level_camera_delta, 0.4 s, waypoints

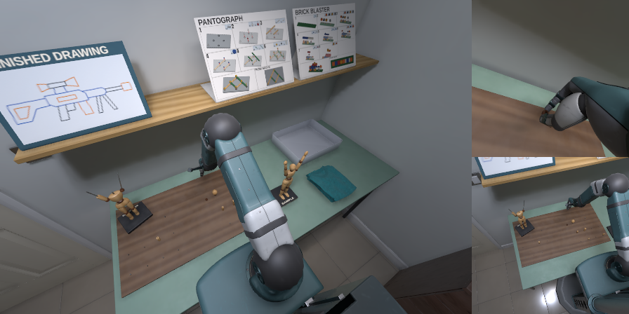R -197 804 625, -21 97 -7, -17 3 98, 2, tips 15 35 124, 16 59 126, 7 44 64. Base. Head -28 47. Camera 947, 0 73 68, 100 0 0

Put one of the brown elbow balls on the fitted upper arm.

R430443443500477495498t501510497i501489497m500500498 B500500500
